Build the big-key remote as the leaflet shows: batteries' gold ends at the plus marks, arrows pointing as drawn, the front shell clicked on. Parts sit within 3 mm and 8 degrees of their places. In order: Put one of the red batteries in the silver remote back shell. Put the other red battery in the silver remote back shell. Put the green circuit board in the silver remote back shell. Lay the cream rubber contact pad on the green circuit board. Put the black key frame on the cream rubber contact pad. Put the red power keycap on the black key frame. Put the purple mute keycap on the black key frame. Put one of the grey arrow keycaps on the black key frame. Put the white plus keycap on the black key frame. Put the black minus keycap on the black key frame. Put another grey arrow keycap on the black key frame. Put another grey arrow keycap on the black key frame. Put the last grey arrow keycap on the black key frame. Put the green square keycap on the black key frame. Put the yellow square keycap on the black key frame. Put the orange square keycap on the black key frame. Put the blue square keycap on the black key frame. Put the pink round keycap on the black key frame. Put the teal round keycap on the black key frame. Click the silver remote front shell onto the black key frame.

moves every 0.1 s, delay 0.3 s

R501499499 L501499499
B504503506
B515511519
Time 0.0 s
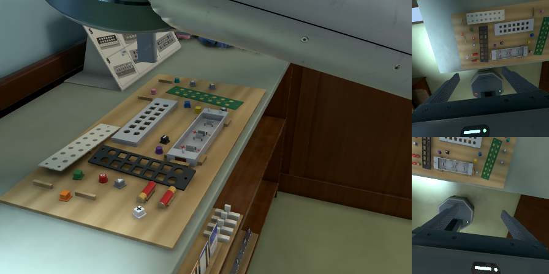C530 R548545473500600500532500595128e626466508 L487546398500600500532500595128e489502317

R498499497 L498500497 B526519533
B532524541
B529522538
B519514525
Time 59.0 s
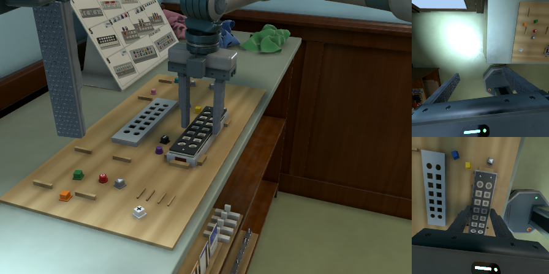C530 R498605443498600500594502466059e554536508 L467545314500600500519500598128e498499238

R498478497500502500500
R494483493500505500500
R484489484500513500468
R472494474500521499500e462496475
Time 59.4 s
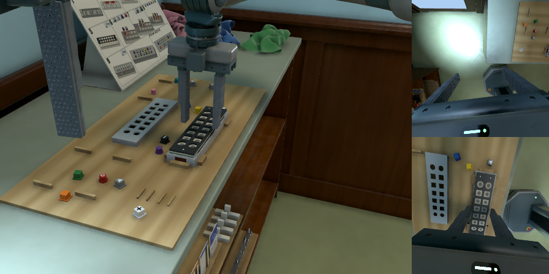C530 R498601443498600500594502466059e554534508 L467545314500600500519500598128e498499238

R461497464500529499500
R454499457500535500500
R451500454500538500500
R450501452500539501500
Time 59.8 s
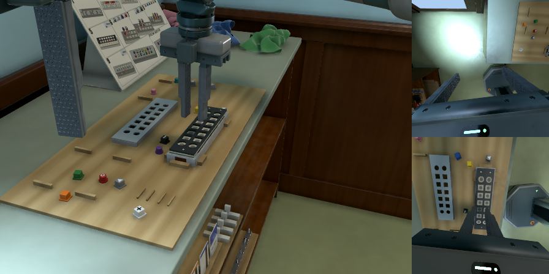C530 R493597439499600500589501454027e548532504 L467545314500600500519500598128e498499238

R450502452500539501500
R450504452500539501500
R453506456499537501500
R459508461499532501500
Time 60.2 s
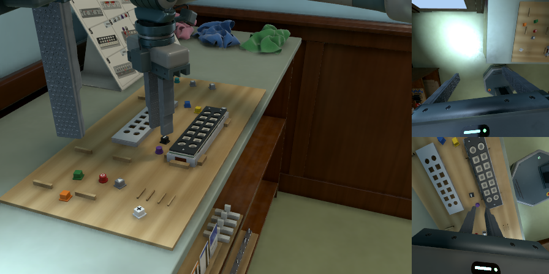C530 R477597424500600501562500422027e530532490 L466545314500600500519500598128e498499238

R468508470500525501500
R477506479500518501500
R486504488500511502500
R493502494
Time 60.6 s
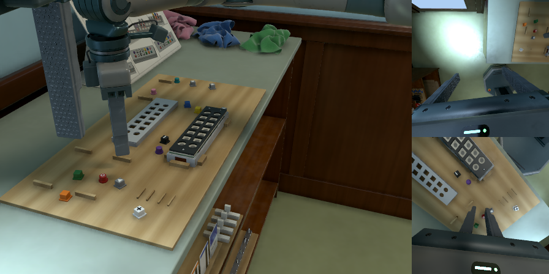C530 R461599409501600500523500403027e516534473 L466545314500600500519500598128e498499238

hold
hold
hold
R501499501500500500500
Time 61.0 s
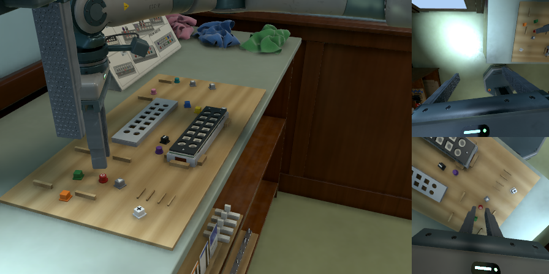C530 R454601404500600500507500400027e512535466 L466545314500600500519500598128e498499238

hold
R501504501
R502514500
R502521500
R502522501
R501518501
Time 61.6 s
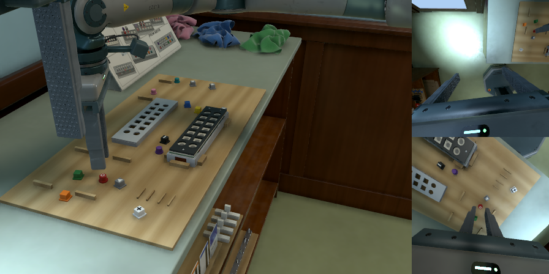C530 R454601404500600500507500400027e512535466 L466545314500600500519500598128e498499238

R501511500
R501506500
hold
hold
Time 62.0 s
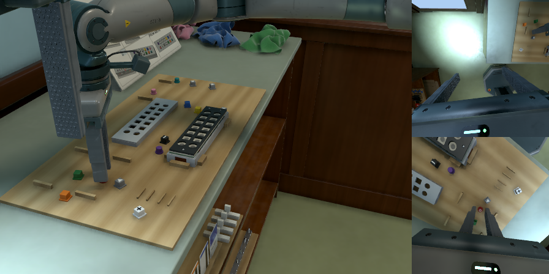C530 R454608404500600500507500400027e512539466 L466545314500600500519500598128e498499238

hold
R501499501500500500480
hold
hold
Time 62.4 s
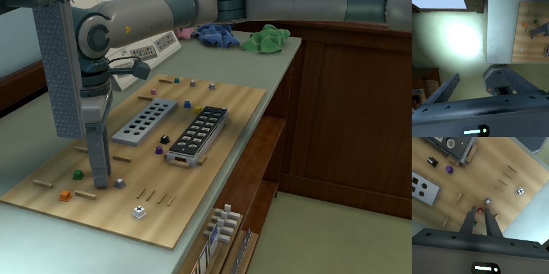C530 R454610403500600500507500400027e512540465 L466545314500600500519500598128e498499238

hold
R501494500
R501487500
R504478502500501500500e501486504
R510471505500503500500
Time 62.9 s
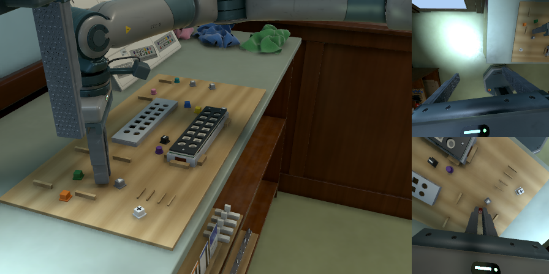C530 R454610404500600500507500400012e512540465 L466545314500600500519500598128e498499238

R521470511500506500500
R534474518500510500500
R546480525499513500500
R555487529499515499500
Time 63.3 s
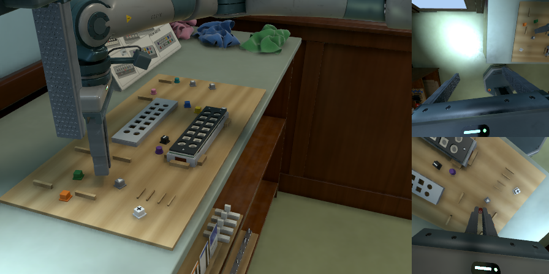C530 R455604404500600500505500400012e513536467 L466546314500600500519500598128e498499238

R560492531500517499500
R561496532500518499500
R557499530500517499500
R550501526500514498500
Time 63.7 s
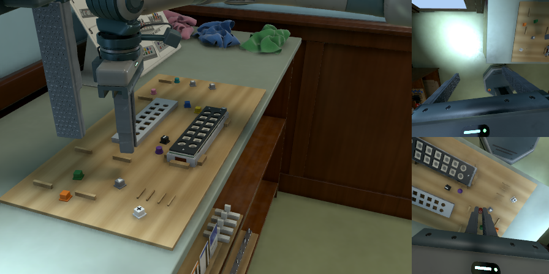C530 R468597411499600500492500400012e520533479 L467545314500600500519500598128e498499238

R540504521500511498500
R529507515500508498500
R519509509500505499500
R510510504
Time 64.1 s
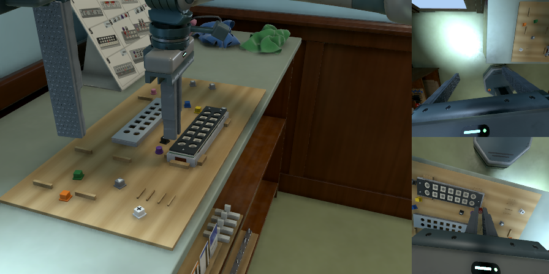C530 R487596421499600500473500404012e533533493 L467545314500600500519500598128e498499238

R504509501
R502508500
R501505500
hold
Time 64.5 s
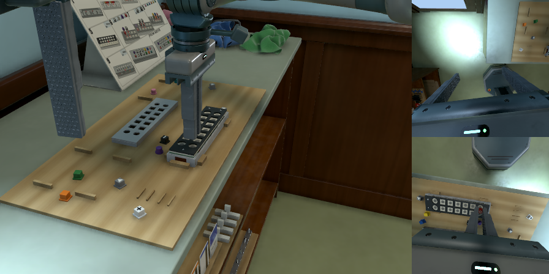C530 R495599425500600500466500406012e538535497 L467545314500600500519500598128e498499238

hold
hold
R500500500
R499502500
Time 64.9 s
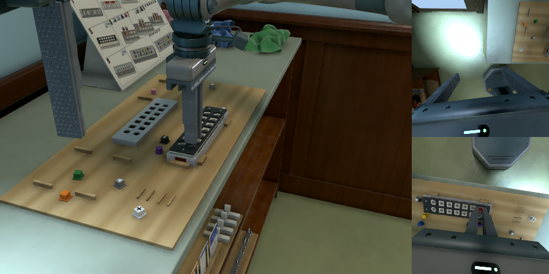C530 R495601425500600500466500406012e539536497 L466545314500600500519500598128e498499238

R500503500
R501504500
R501503500
R502503500
R501503500
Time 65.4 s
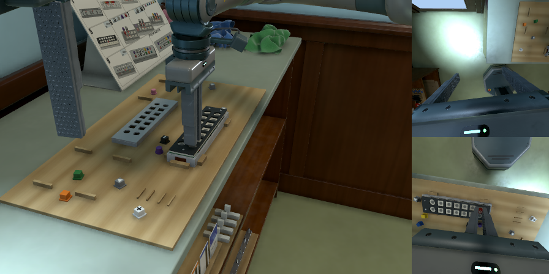C530 R495602425500600500466500406012e538537497 L467545314500600500519500598128e498499238

R501504500
hold
hold
hold
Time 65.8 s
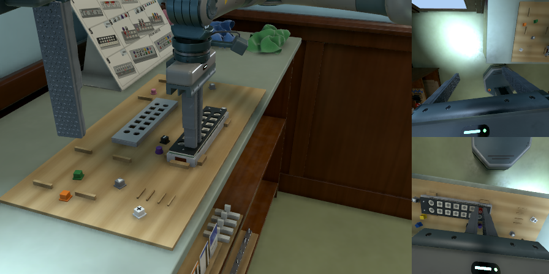C530 R495604425500600500466500406012e539537497 L467545314500600500519500598128e498499238

hold
R501499500500500500514
R501499500500500500507
hold
hold
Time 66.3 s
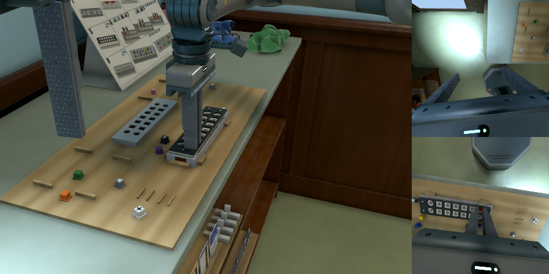C530 R495604425500600500466500406012e539538497 L467545314500600500519500598128e498499238

R501497500
R501493500e499493500
R501487500
R501483500
R499483500
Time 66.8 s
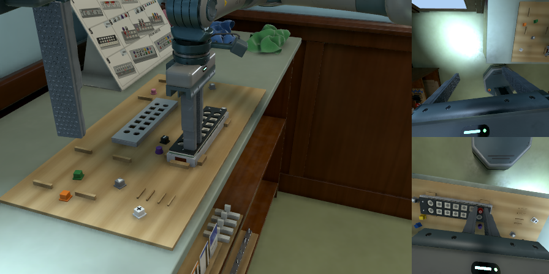C530 R495604425500600500466500406019e539538497 L467545314500600500519500598128e498499238

R494487501
R484493504500500500508
R473499506500499500500
R466504508
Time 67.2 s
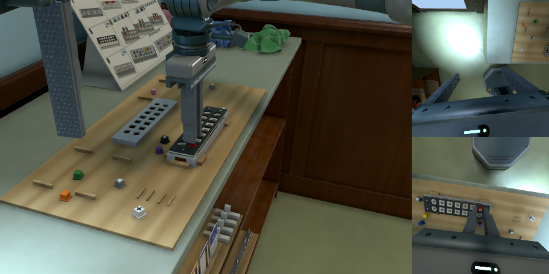C530 R495600425500600500466500406019e538534497 L467545314500600500519500598128e498499238

R464506508500498501500
R469506507
R478504505
R487503503
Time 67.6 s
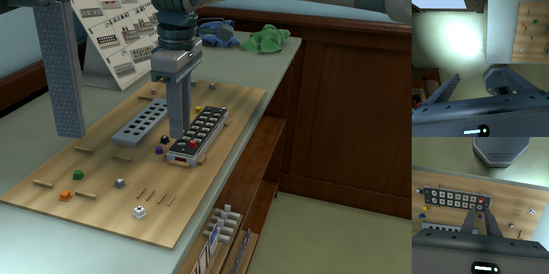C530 R487599426501600500467500406027e536534495 L467545314500600500519500598128e498499238

R494501502
hold
R500499500500500500500
R501499500
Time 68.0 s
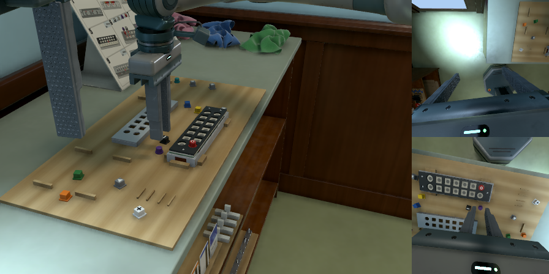C530 R478601429500600500468500405027e533535493 L466545314500600500519500598128e498499238

hold
R501501500
R501510500
R501519500
R501523500
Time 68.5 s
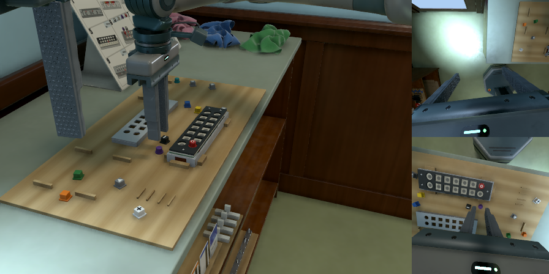C530 R477601429500600500468500405027e533535493 L467545314500600500519500598128e498499238

R501520500
R501514499
R501509499
R501504500
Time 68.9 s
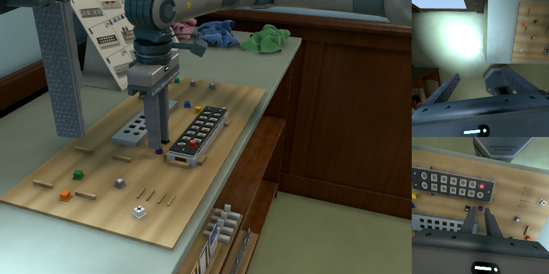C530 R477607429500600500468500405027e533538493 L466545314500600500519500598128e498499238

hold
hold
R501499500500500500480
hold
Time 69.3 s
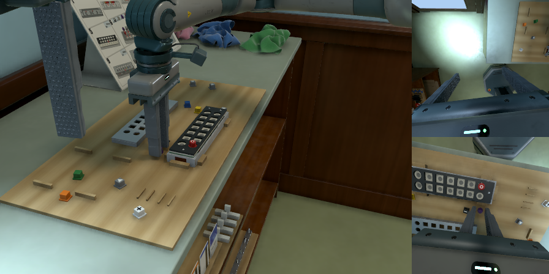C530 R477610429500600500468500405027e533540492 L467545314500600500519500598128e498499238

hold
hold
R501497500
R501491500
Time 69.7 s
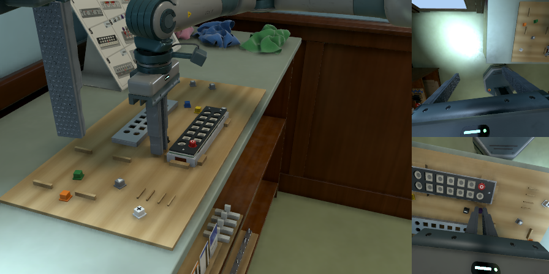C530 R477610429500600500468500405012e533540492 L467545314500600500519500598128e498499238

R501483500
R501474500
R501470500e498482500
R504472499
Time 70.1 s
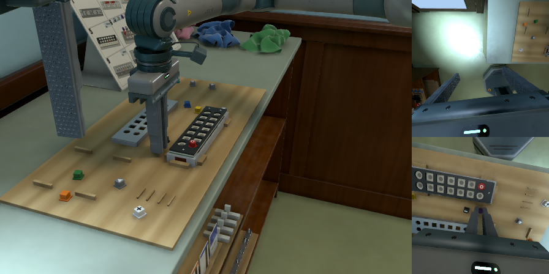C530 R477609429500600500468500405012e533540492 L466545314500600500519500598128e498499238

R508477499
R517484498500501500500
R523489497
R526495496500501500500
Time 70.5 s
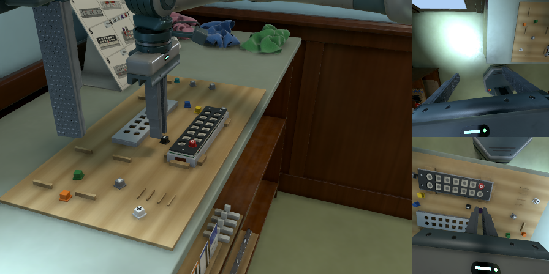C530 R478600428500600500468500405012e533535493 L467545314500600500519500598128e498499238

R525500496500501499500
R520504497500501499500
R514507498
R508509499
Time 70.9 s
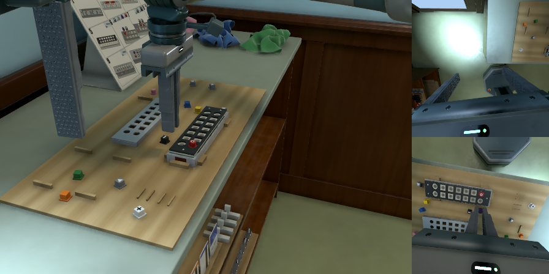C530 R485596427499600500467500406012e536532495 L467545314500600500519500598128e498499238

R504509500
R502508500
R501507500
hold
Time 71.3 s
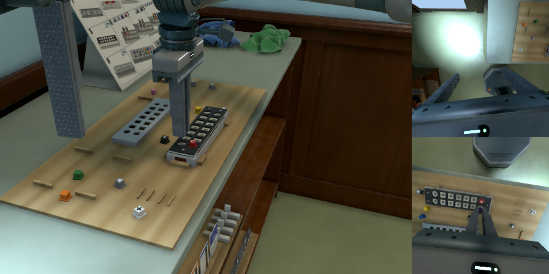C530 R489599427500600500466500406012e537534496 L467545314500600500519500598128e498499238

hold
hold
hold
R500500500
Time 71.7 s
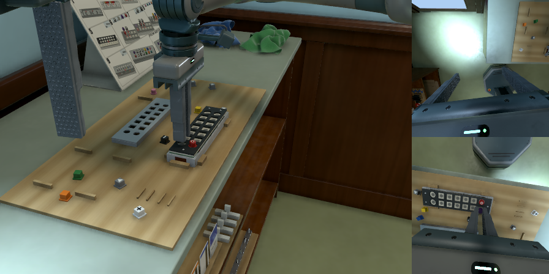C530 R489601427500600500466500406012e537535496 L467545314500600500519500598128e498499238

R499501500
R499503500500501501500
R500504500
R502504500
R502503500500500500500
R502503500
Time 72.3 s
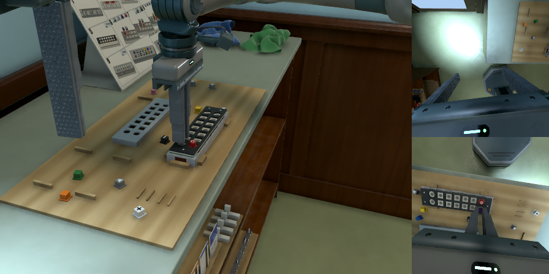C530 R489602427500600500466500406012e537536496 L466545314500600500519500598128e498499238

R501503500
hold
hold
R501500500
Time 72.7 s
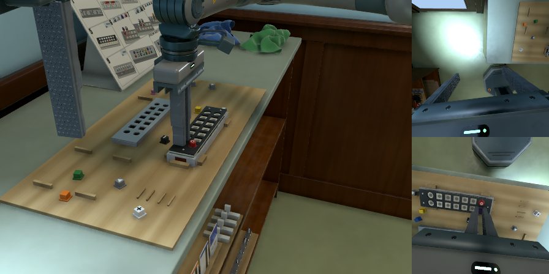C530 R489604427500600500465500406012e538537496 L467545314500600500519500598128e498499238

hold
hold
R501499500500500500515
R501499500500500500507
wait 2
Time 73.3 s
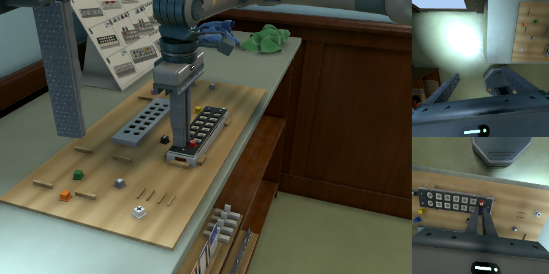C530 R489604427500600500465500406012e538537496 L467545314500600500519500598128e498499238

R501497500
R501492500
R501486500
R500481500
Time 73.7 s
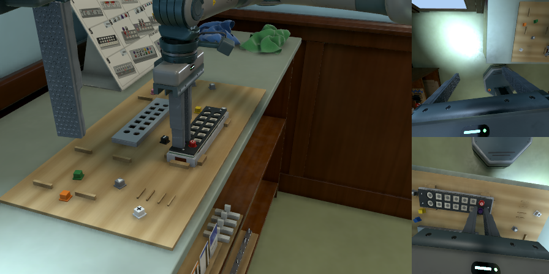C530 R489604427500600500465500406019e538537496 L467545314500600500519500598128e498499238

R498480497500501500500
R493484491500502500500
R484490482500505500508
R472496470500509500500
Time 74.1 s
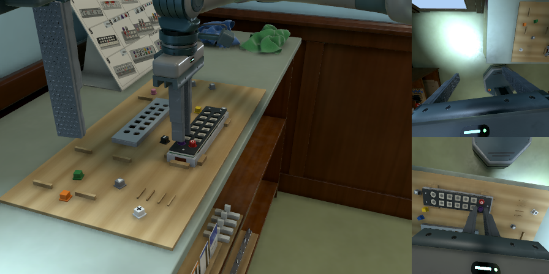C530 R489599427500600500465500406019e537534496 L467545314500600500519500598128e498499238

R462501460500513500500e461498460
R455504452500515500500e456501450
R455506452500515501500e459501449
R460507457500514501500e466505453
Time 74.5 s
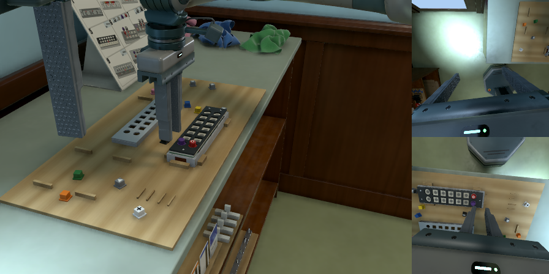C530 R482597420500600500459500409027e532534492 L467545314500600500519500598128e498499238

R469507467500511501500
R478506477500508501500
R487505486
R493503493
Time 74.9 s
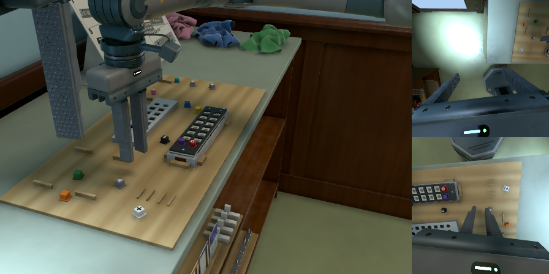C530 R467599405501600500444501417027e518534476 L466545314500600500519500598128e498499238

R498501498500501501500
hold
R501499500
hold
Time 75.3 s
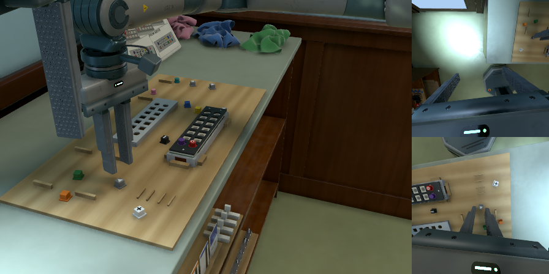C530 R462601400501600500440501420027e513535468 L466545314500600500519500598128e498499238

R501500500
R501509500500498500500
R501518500500496500500
R501523500500495500500
R501520500
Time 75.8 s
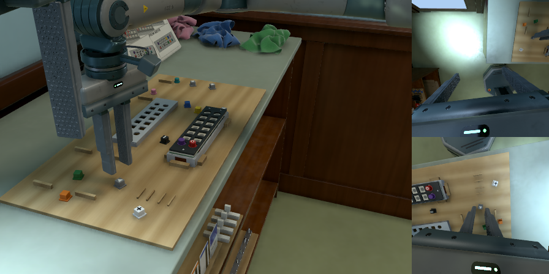C530 R462601400500600500439500420027e513535468 L466545314500600500519500598128e498499238

R501514500499498501500
R501508500
hold
R501501500500500500480
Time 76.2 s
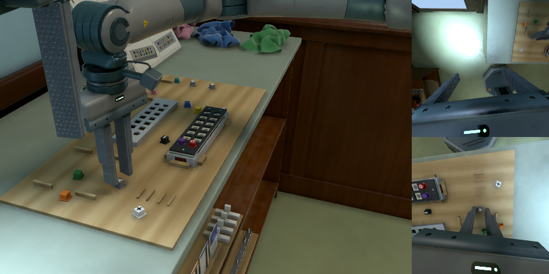C530 R462608400500600500443501418027e513539467 L466545314500600500519500598128e498499238

hold
hold
hold
R502498501
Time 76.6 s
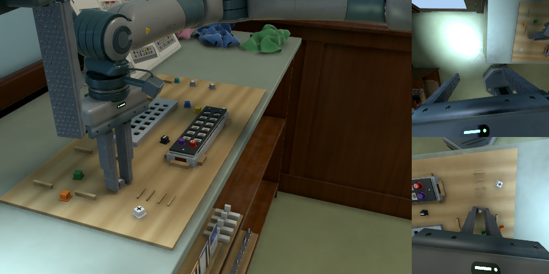C530 R462610400500600500444500417011e514540468 L467545314500600500519500598128e498499238

R502491501
R502483501500499500500
R504474504500494500500
R507470508500488500500
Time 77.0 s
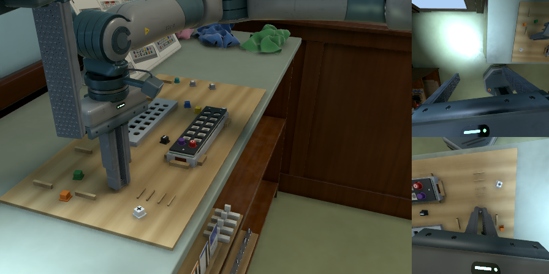C530 R462610400500600500444500417012e514540468 L466545314500600500519500598128e498499238

R513471515500477500500
R519477522500467500500
R524484528500458500500
R528489531500453499500
